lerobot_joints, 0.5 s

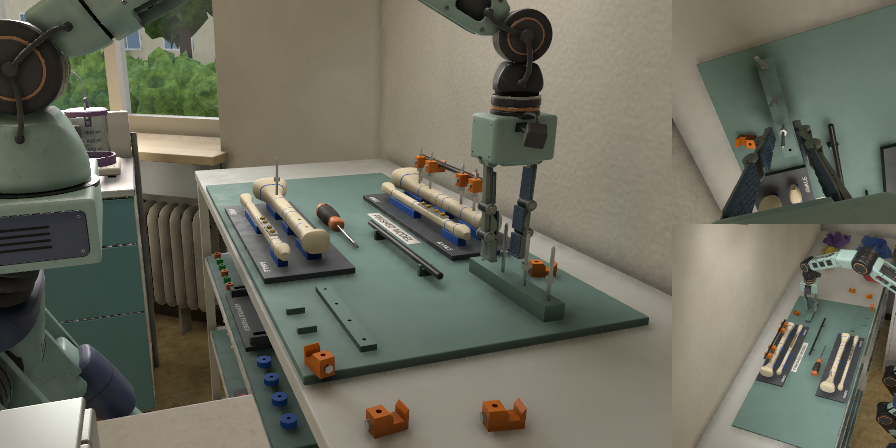R joints 3 55 -22 70 21 60 65, 631 -157 77, 0 0 -100, -100 3 0, 34. Torso joints 348. Base. Camera 131 -843 357, 32 90 -29, 94 -34 0
{"j1.pos": 2.6, "j2.pos": 54.5, "j3.pos": -21.9, "j4.pos": 69.6, "j5.pos": 20.7, "j6.pos": 59.7, "j7.pos": 65.4, "grip.pos": 24, "t1.pos": 348.3, "forward.pos": 0.0, "left.pos": 0.0, "turn_left.pos": 0.0}

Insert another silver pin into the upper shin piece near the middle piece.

{"j1.pos": 2.6, "j2.pos": 54.5, "j3.pos": -21.9, "j4.pos": 69.6, "j5.pos": 20.7, "j6.pos": 59.6, "j7.pos": 65.4, "grip.pos": 5, "t1.pos": 348.3, "forward.pos": -0.1, "left.pos": 0.1, "turn_left.pos": 0.0}
